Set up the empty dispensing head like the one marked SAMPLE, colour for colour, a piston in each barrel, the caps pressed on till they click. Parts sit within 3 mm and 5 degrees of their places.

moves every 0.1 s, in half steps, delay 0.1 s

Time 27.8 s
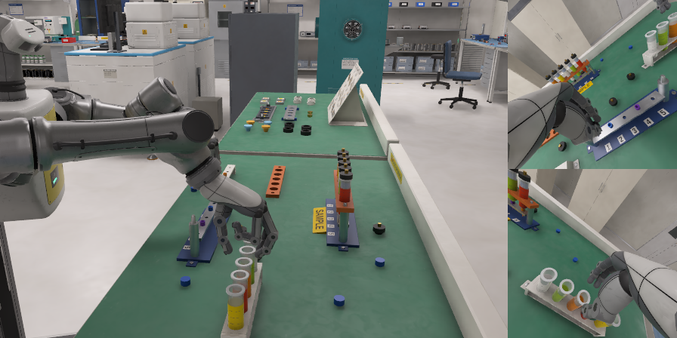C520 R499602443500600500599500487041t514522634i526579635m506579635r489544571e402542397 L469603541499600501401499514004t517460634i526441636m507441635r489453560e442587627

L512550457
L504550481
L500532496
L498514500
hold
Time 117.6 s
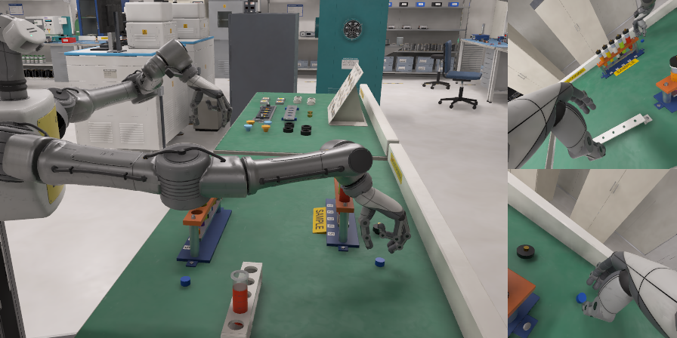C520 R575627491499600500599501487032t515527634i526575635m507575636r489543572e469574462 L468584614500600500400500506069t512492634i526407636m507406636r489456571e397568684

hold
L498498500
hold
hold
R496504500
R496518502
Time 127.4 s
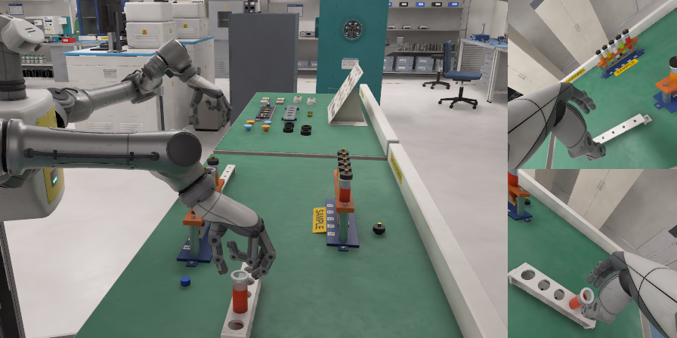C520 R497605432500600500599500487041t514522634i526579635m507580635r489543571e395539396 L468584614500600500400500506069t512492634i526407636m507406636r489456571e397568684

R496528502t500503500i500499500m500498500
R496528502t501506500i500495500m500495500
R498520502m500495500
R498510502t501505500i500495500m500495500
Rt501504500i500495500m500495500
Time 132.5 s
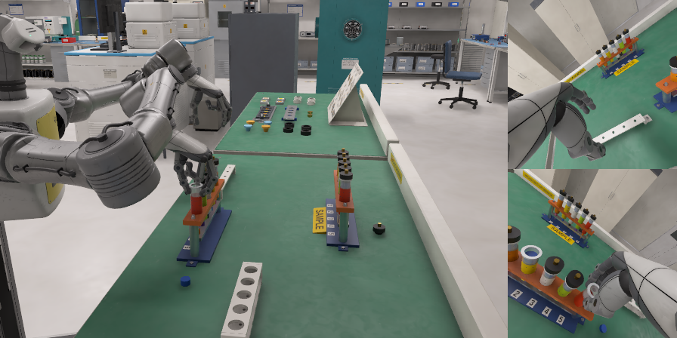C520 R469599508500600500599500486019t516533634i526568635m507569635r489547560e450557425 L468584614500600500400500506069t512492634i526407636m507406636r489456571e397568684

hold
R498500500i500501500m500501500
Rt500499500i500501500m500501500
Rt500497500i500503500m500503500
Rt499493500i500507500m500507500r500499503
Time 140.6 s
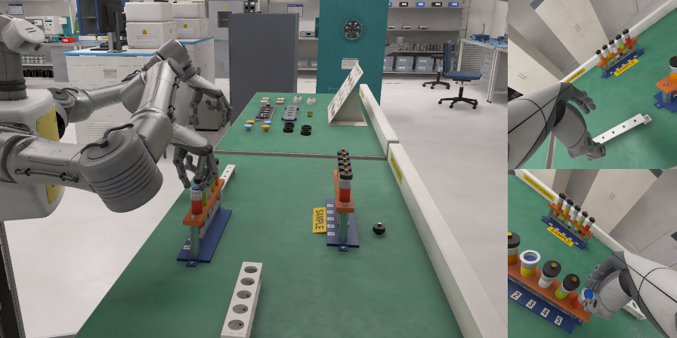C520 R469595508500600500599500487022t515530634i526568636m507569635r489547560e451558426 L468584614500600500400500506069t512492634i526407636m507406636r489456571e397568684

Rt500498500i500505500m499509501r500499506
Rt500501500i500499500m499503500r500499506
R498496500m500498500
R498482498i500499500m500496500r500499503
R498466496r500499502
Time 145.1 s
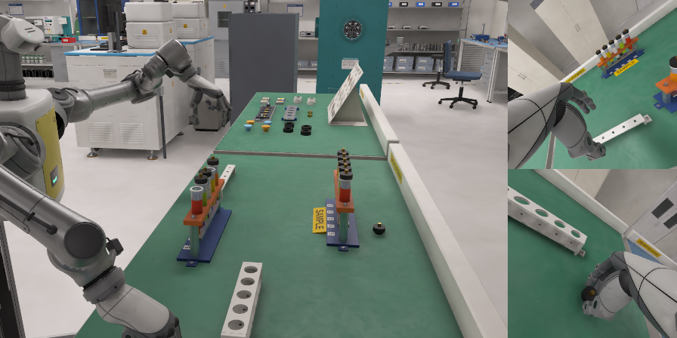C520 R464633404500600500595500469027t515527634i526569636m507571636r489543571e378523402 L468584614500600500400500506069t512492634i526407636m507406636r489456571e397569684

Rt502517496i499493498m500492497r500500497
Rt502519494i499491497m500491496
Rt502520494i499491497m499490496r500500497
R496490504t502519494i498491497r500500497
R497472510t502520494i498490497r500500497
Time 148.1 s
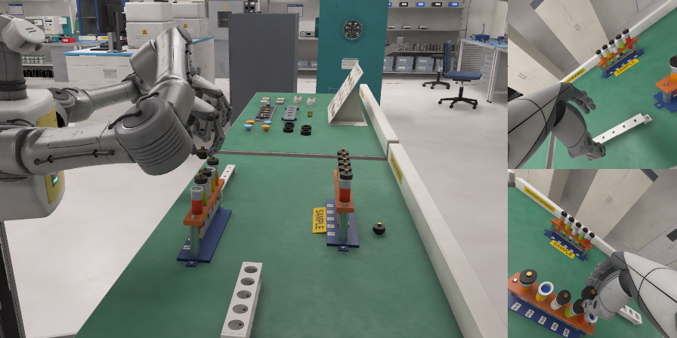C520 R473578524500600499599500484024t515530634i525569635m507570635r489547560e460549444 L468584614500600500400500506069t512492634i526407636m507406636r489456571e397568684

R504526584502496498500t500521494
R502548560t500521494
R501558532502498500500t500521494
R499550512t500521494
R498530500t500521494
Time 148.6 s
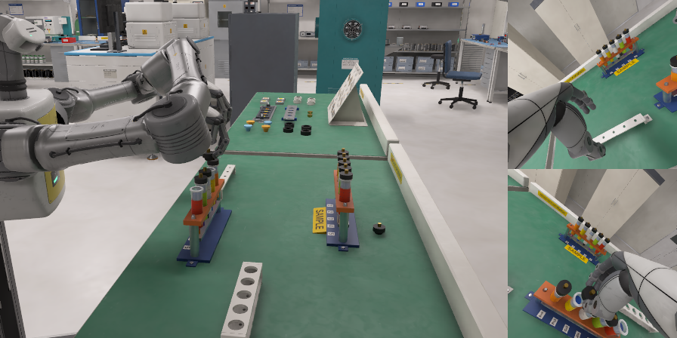C520 R474587541500600499599500486024t515530634i525569635m507570635r489547560e468550462 L468584615500600500400500506069t512492634i526407636m507406636r489456571e397568684

R498512498t500521494
Rt500521494
Rt500521494
Rt500521494
Rt500521494
R498502496t502521494
R498510498t502521494
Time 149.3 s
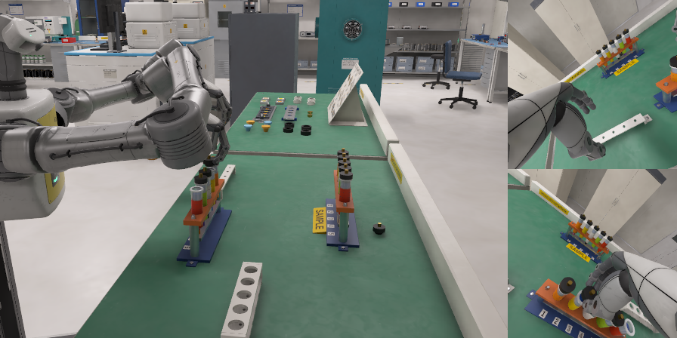C520 R474590542500600500599500486024t515530634i525569635m507570635r489547560e468553462 L468584615500600500400500506069t512492634i526407636m507406636r489456571e397568684

R500516498t502521494
R500518498t502521494
R498518498t502521494
R498520498t502521494
R498518498t502521494
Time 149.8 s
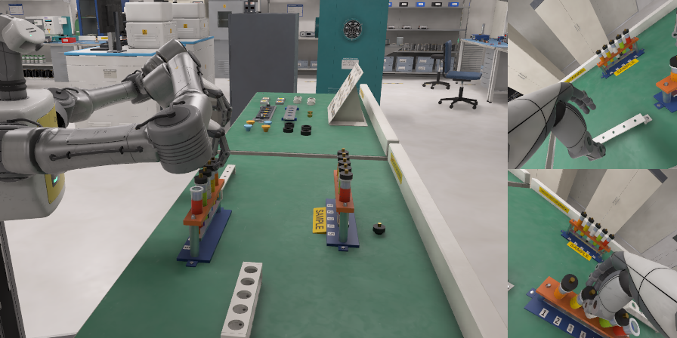C520 R474594541500600500599500486024t515530634i525569635m507570635r489547560e468555462 L468584614500600500400500506069t512492634i526407636m507406636r489456571e397568684

Rt502521494
R500512498t501512497i499494499m500494498
R500506498t500501500i500499500m500499500
R500502498t500499500i500501500m500501500
hold
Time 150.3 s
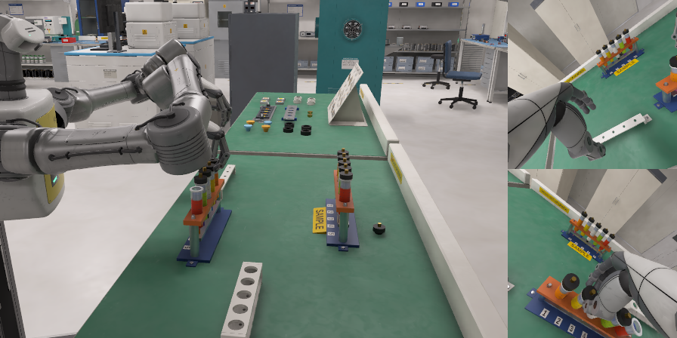C520 R474595542500600500599500486024t515529634i525569635m507570635r489547560e468556462 L468584615500600500400500506069t512492634i526407636m507406636r489456571e397569684

R498500496t500500499i500501500m500501500
Ri500501500m500501500
Rt499496500i500505500m500505500
Rt499492500i500509500m500510500r500498505
Rt499494500m500508500
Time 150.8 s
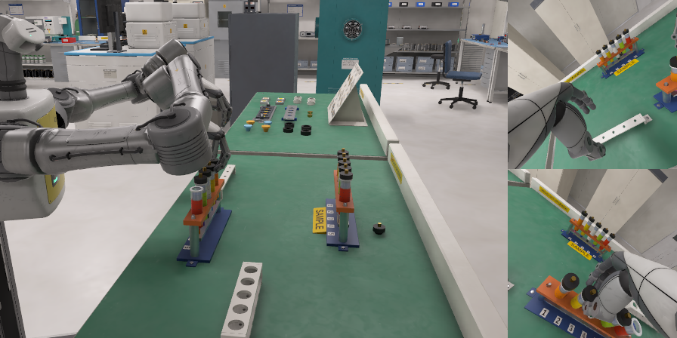C520 R474595541500600500599500486029t515527633i526572635m507572635r489547560e468556462 L468584614500600500400500506069t512492634i526407636m507406636r489456571e397568684

R498496498500498500500r500499506
R498484500500496500500r500499506
R496468500500494500500
R496462502502484500500r500499503
R494464505502474500500
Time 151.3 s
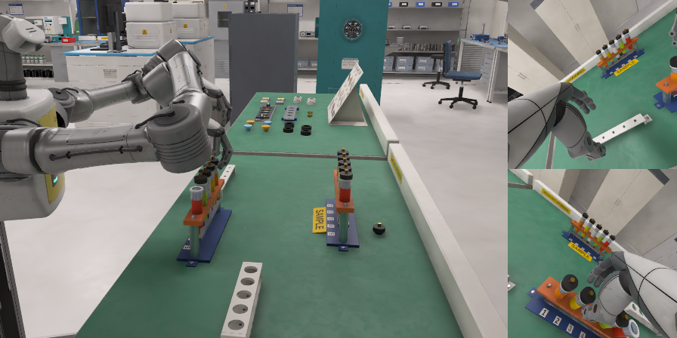C520 R474592542500600500599500489044t514520633i526580635m507581635r489544570e468554462 L468584614500600500400500506069t512492634i526407636m507406636r489456571e397568684

R495470507500468500500
R495472507500468500500
R494478505500472500500
R494484503502478500500
R496490502502486500500
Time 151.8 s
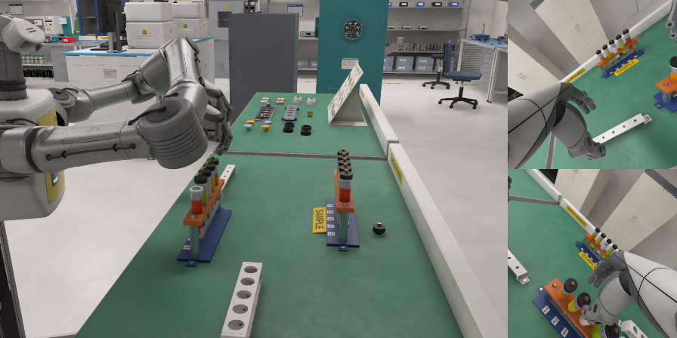C520 R473585543500600499599500512044t514520633i526580635m507581635r489544571e466551457 L468584614500600500400500506069t512492634i526407636m507406636r489456571e397568684

hold
hold
R498498498500500500500
hold
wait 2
B502504499
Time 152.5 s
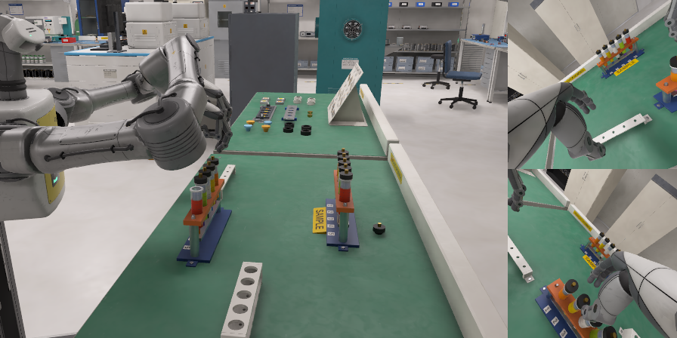C520 R473583544500600500598500521044t514520633i526580635m507581635r489544571e466551456 L468584614500600500400500506069t512492634i526407636m507406636r489456571e397568684

B506512497
B511521495
B516529493
B521536490
B524543488
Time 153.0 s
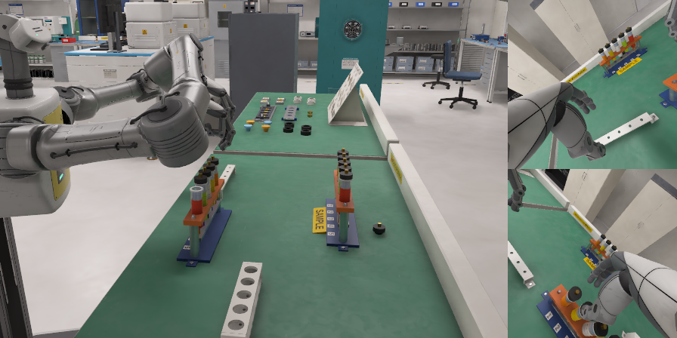C520 R475583550500600500598500520044t514520633i526580635m507581635r489544571e467551462 L472583621500600501400500507069t512492634i526407636m507406636r489456571e402568692

B527549487
B530555486
B533559485
B534561484
B535562483
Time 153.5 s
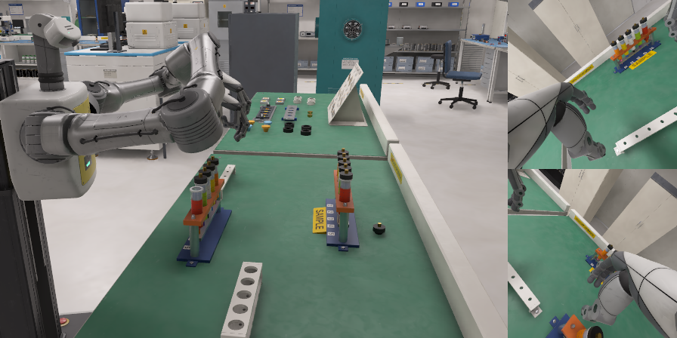C520 R485583573500600500599500515044t514520633i526580635m507581635r489544571e472551485 L485583643500600500401500512069t512492634i526407636m507406636r489456571e418568718

B535562483
B535561484
B534559485
B531556485
B528551486
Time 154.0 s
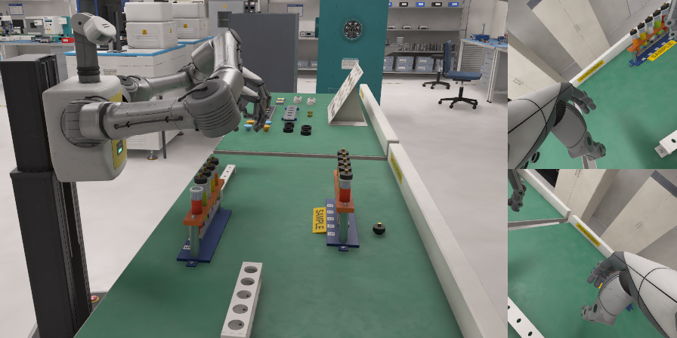C520 R499583599500600500600500509044t514520633i526580635m507581635r489544571e481551512 L503584670500600500402500518069t512492634i526407636m507406636r489456571e441568748

B525546488
B522539490
B518531492
B513523494
B508515496
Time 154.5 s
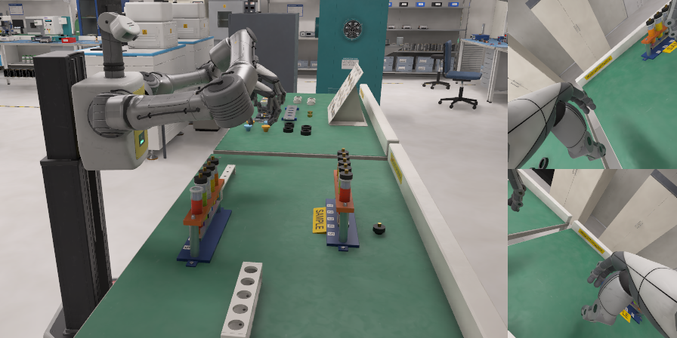C520 R509583618500600500600500505044t514520633i526580635m507581635r489544571e487551531 L516584688500600500402500522069t512492634i526407636m507406636r489456571e457568768

R496498496
hold
hold
hold
hold
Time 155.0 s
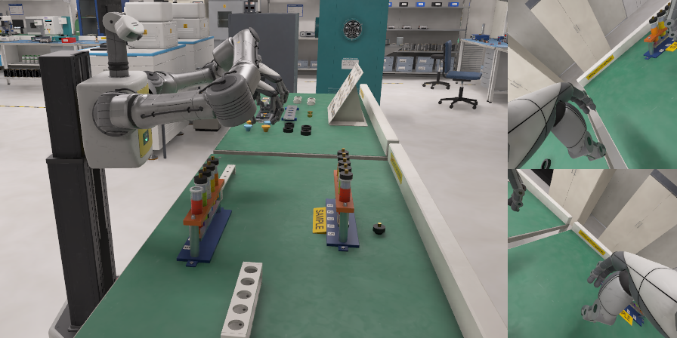C520 R510583620500600500600500504044t514520633i526580635m507581635r489544571e488551534 L518583690500600500403500523069t512492634i526407636m507406636r489456571e460568771

hold
hold
hold
R500498496
R511498485500506500500
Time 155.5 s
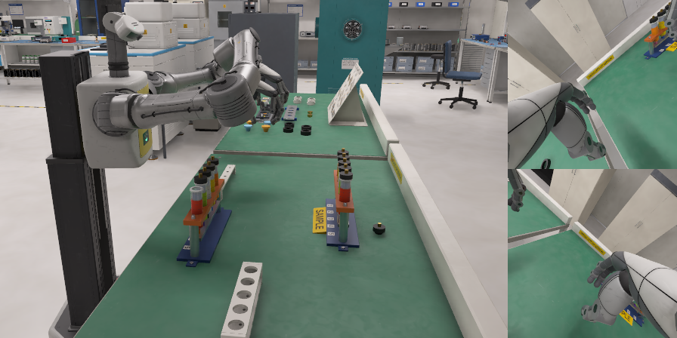C520 R511584620500600500600500504044t514520633i526580635m507581635r489544571e489551534 L518584690500600500403500523069t512492634i526407636m507406636r489456571e460568772

R523496470500514500500
R539496450500524500500
R552494435500532500500
R561494424500536500500
R563492421500538498500
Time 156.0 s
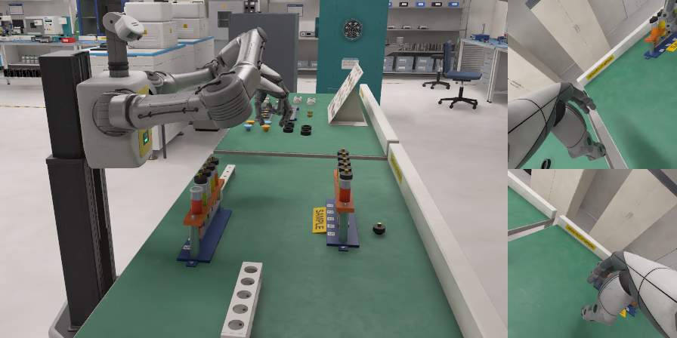C520 R519583611499600500599501488044t514520633i526580635m507581635r489544571e485551529 L518584690500600500403500523069t512492634i526407636m507406636r489456571e460568771

R564492421500538498500
R564492421500538498500
R564494421498538498500
R564494421498538498500
R564494421498538498500
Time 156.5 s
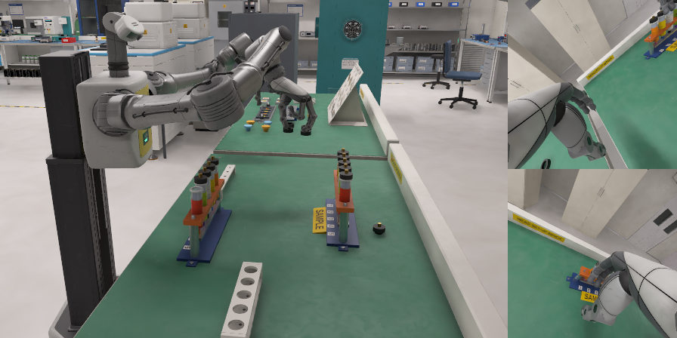C520 R536581590499600500589501455044t514520633i526580635m507581635r489544571e481550523 L518584690500600500403500523069t512492634i526407636m507406636r489456571e460568772

R564492421500538498500
R564492421500538498500
R564492421498538498500
R564494421498538498500
R565494423498538498500
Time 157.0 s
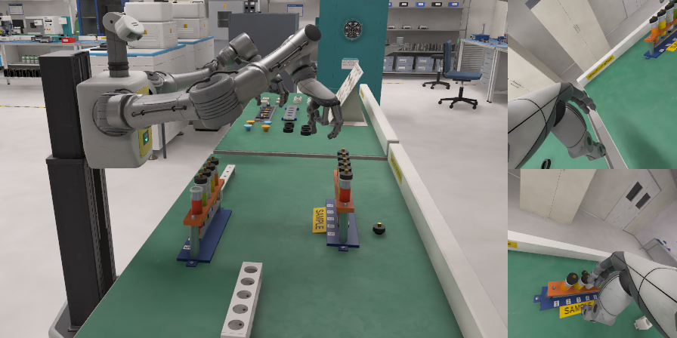C520 R553580569499600501569501428044t514520633i526580635m507581635r489544571e481549523 L518584690500600500403500523069t512492634i526407636m507406636r489456571e460568772

R565500423498538498500
R565504423498538496500
R563512423498536496500
R563520425498536496500
R559536430498534498500
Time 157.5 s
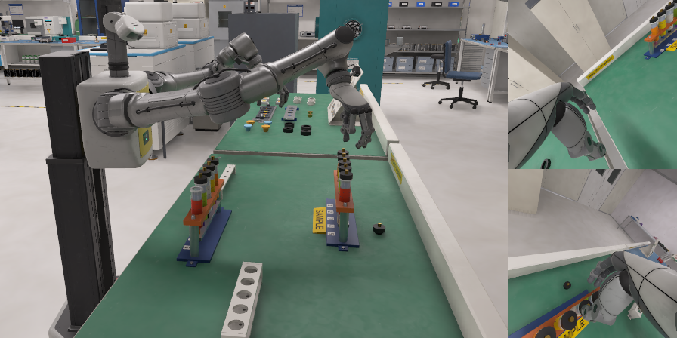C520 R571581548499600501541501409044t514520633i526580635m507581635r489544571e485548530 L518584690500600500403500523069t512492634i526407636m507406636r489456571e460568771

R556550436498532498500
R545570447498526496500
R532586461498520496500
R518598476498512496500
R507604491
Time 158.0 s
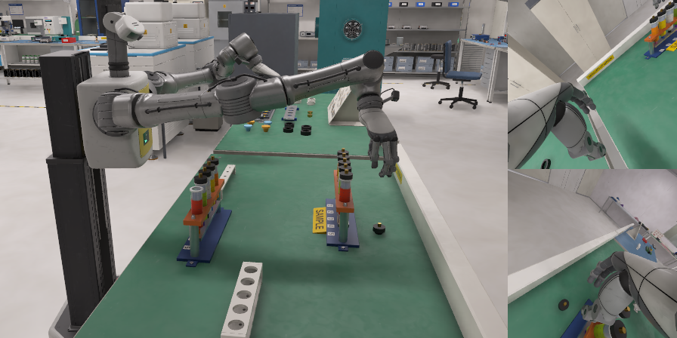C520 R584597532499600501515501401044t514520633i526580635m507581635r489544571e493553544 L518584690500600500403500523069t512492634i526407636m507406636r489456571e460568772

R500606498498502498500
R498600500
R498580502500500498500
R496558502
R496532500
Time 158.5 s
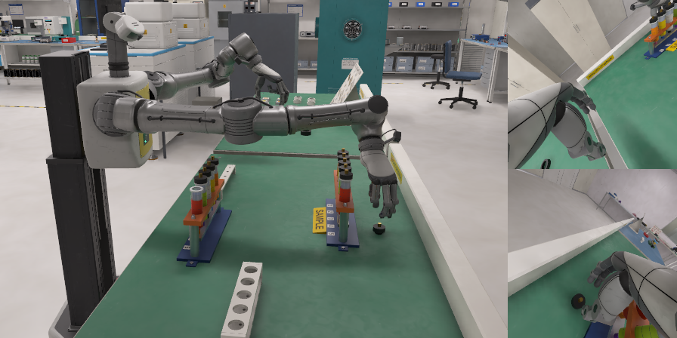C520 R585623531499600500513500401044t514520633i526580635m507581635r489544571e495567544 L518584690500600500403500523069t512492634i526407636m507406636r489456571e460568772

R496514500
hold
hold
hold
R496506500
R496522500
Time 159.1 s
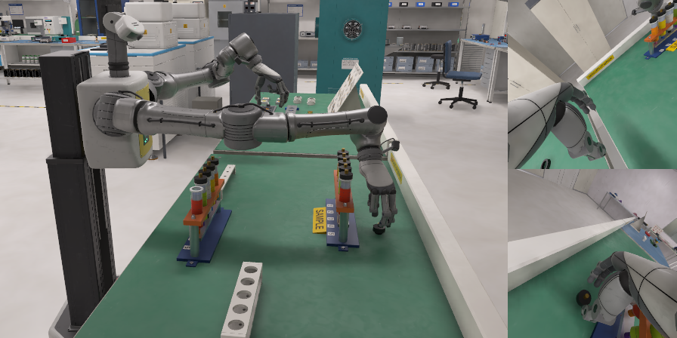C520 R585627531500600500513500401044t514520633i526580635m507581635r489544571e495569544 L518584690500600500403500523069t512492634i526407636m507406636r489456571e460568772

R496530500t500502500i500497500m500497500
R496524500t501504500i500496500m500496500
R496514500i500496500m500496500
Rt500503500i500496500m500496500
Rt500502500i500496500m500496500
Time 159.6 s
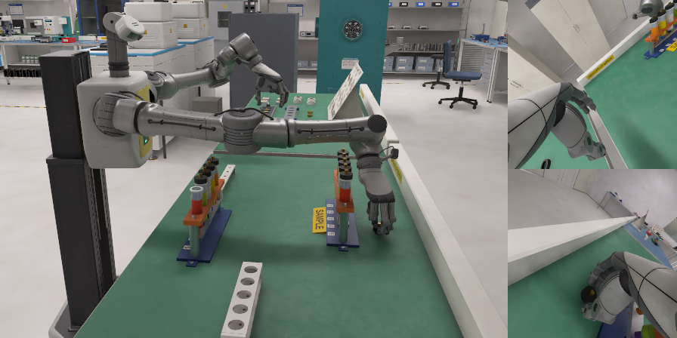C520 R585633531500600500513500401037t514523633i526576635m507577635r489544571e495572544 L518584690500600500403500523069t512492634i526407636m507406636r489456571e460568772

Rt500502500i500496500m500496500
R496498500t500503500i500496500m500496500
Ri500496500m500496500
Rt500503500i500496500m500496500
Rt500498500i500501500m500495500
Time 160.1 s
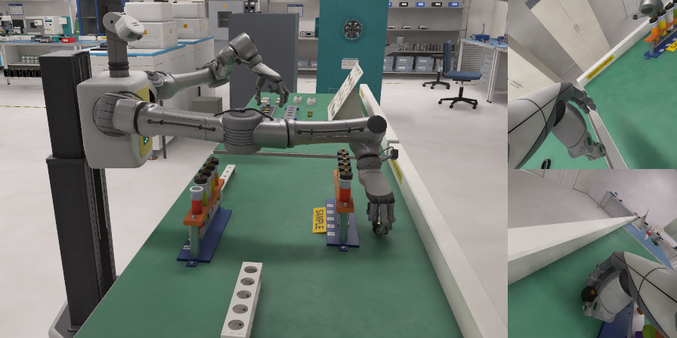C520 R585634531500600500513500401028t515526634i526570635m507571635r489544571e495573544 L518584690500600500403500523069t512492634i526407636m507406636r489456571e460568772

Rt500503499i499498499m500499499
Rt501512498i499494499m500496498r500500498
Rt501516497i499493498m500495497r500500497
R496486500t501513497m500495498r500500497
R496468500t501513497m500494498r500500497
R496440500t501514497i499493498r500500497
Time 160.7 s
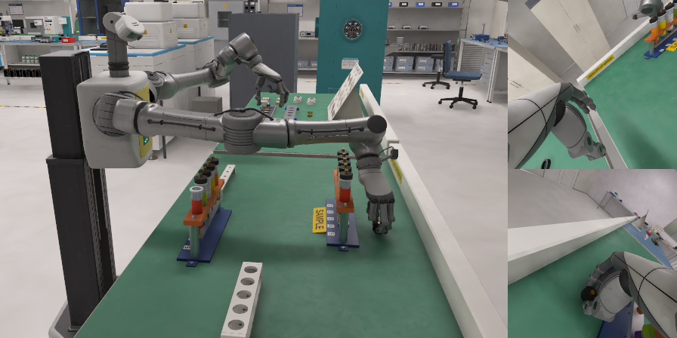C520 R585633531500600500513500401025t515528634i526569635m507569635r489544568e495572544 L518584690500600500403500523069t512492634i526407636m507406636r489456571e460568772

R496414500t501514497r500500497
R496394500t501514496r500501497
R498388500t501515496r500501497
R494386499t501515496i499492498m499493497r500501497
R484388498500498500500t501515496
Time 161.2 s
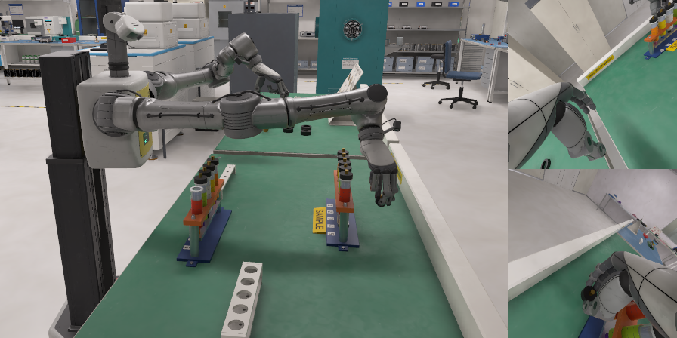C520 R585611531500600500513500401025t515528634i526569635m507570635r489544563e494560543 L518584690500600500403500523069t512492634i526407636m507406636r489456571e460568772

R467392493500494500500t501516496r500501498
R447402489500490500500t501517495i498491497m500492497
R426418483500488502500t501519495i498490497r500502499
R410436481500486502500t501519495
R399454478502484502500t501519495
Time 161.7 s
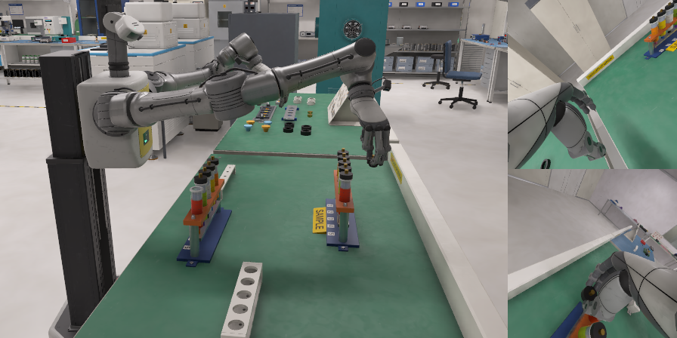C520 R575585529501600499519499402024t515529633i525569635m506569635r489546560e486547531 L518584690500600500403500523069t512492634i526407636m507406636r489456571e460568772

R393470476502482502500t501519495
R389482477502480502500t501519495
R387490477502480504500t501519495
R387496477502482504500t501519495
R389504477502482504500t501519495
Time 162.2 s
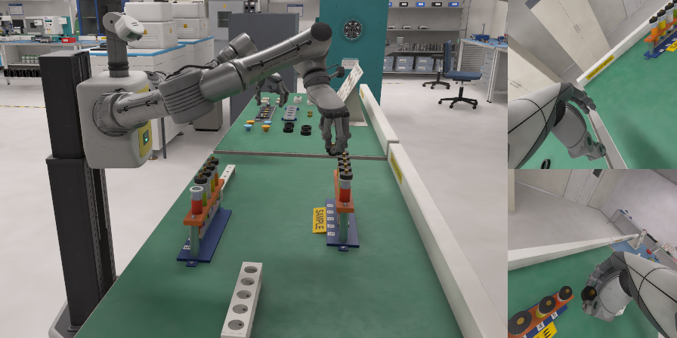C520 R548577523501600500535499406024t515529634i525569635m506569635r489547560e463544506 L518584690500600500403500523069t512492634i526407636m507406636r489456571e460568772

R389508477500482502500t501519495
R387512477500480502500t501519495
R387512477502480504500t501519495
R387514477502482504500t501519495
R389514477502482502500t501519495
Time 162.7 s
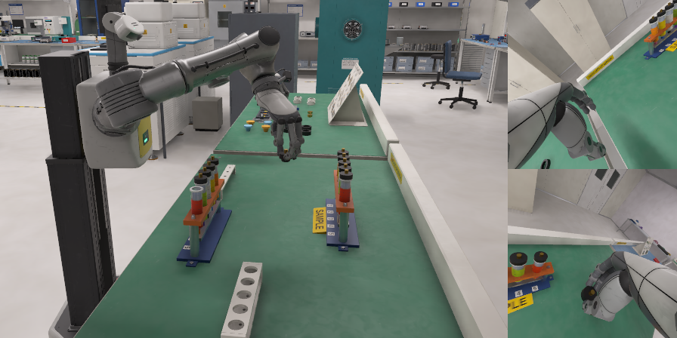C520 R519580517501600499551499414024t515529634i525569635m506569635r489547560e434542492 L518584690500600500403500523069t512492634i526407636m507406636r489456571e460568772

R389512479502480502500t501519495
R387512479502480502500t501519495
R387512477502482502500t501519495
R389514477502482502500t501519495
R391514479500482502500t501519495
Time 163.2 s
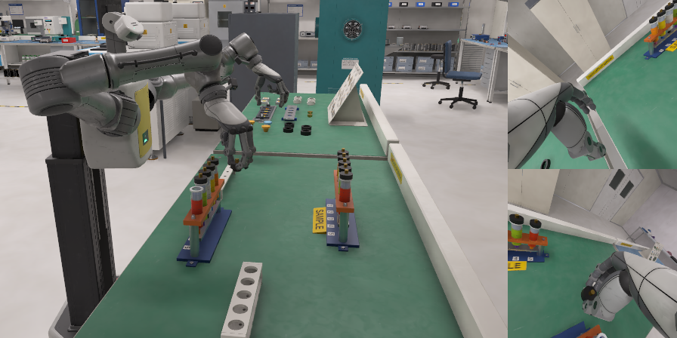C520 R490583511501600500565499424024t515529634i525569635m506569635r489547560e396535490 L518584690500600500403500523069t512492634i526407636m507406636r489456571e460568771

R406518483500484500500t501519495
R431524489502488500500t501519495
R459524492t501519495
R484516498t501519495
R496506500t501519495
